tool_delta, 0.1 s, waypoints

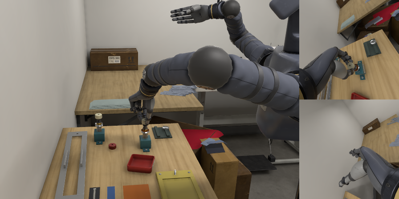R 118 84 1347, -96 17 -20, -20 4 98, 96, tips 15 -12 123, 21 106 124, 4 106 125, -13 107 122, -28 104 102. L -12 437 1021, 0 100 0, 41 0 -91, 17, tips 15 -30 124, 24 -62 125, 6 -62 125, -10 -42 57, -22 -41 51. Base. Camera 545, 0 33 94, 100 -1 0

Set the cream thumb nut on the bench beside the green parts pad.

R500500500 L500500499500500454486t502479493i498510497m500511496r500500501l501501501 B500500500
